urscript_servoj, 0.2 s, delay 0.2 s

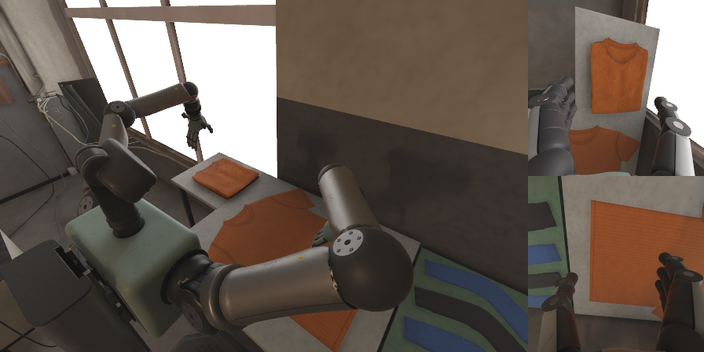R joints -12 132 18 120 -68 36 40, 421 -378 274, 0 0 -100, -16 99 0, 120, tips 0 -68 147, 23 69 148, 0 69 148, -23 69 148. L joints 133 37 -135 67 -79 18 -69, 661 467 329, 25 23 -94, 97 -4 25, 120, tips 0 68 147, 23 -69 147, 0 -69 147, -23 -69 147. Torso joints 696. Base. Camera -70 -500 924, 64 50 -59, 59 -81 -4
servoj([-0.2024, 2.3030, 0.3092, 2.1027, -1.1837, 0.6219, 0.6931]) # right
rq_move(13) # right
set_thumb([0.000, -0.068, 0.147]) # right
set_index([0.023, 0.069, 0.148]) # right
set_middle([0.000, 0.069, 0.148]) # right
set_ring([-0.023, 0.069, 0.148]) # right
servoj([2.3251, 0.6543, -2.3594, 1.1777, -1.3839, 0.3215, -1.2088]) # left
rq_move(13) # left
set_thumb([0.000, 0.068, 0.147]) # left
set_index([0.023, -0.069, 0.147]) # left
set_middle([0.000, -0.069, 0.147]) # left
set_ring([-0.023, -0.069, 0.147]) # left
set_torso([0.696])
set_base([0.000, 0.000, 0.0000])

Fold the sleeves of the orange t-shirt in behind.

servoj([-0.1661, 2.2757, 0.2403, 2.1103, -1.1781, 0.5907, 0.4678]) # right
rq_move(21) # right
set_thumb([0.000, -0.067, 0.145]) # right
set_index([0.023, 0.066, 0.147]) # right
set_middle([0.000, 0.066, 0.147]) # right
set_ring([-0.023, 0.066, 0.147]) # right
servoj([2.3921, 0.7129, -2.3275, 1.4601, -1.4038, 0.3092, -1.0123]) # left
rq_move(21) # left
set_thumb([0.000, 0.067, 0.145]) # left
set_index([0.023, -0.066, 0.146]) # left
set_middle([0.000, -0.066, 0.146]) # left
set_ring([-0.023, -0.066, 0.146]) # left
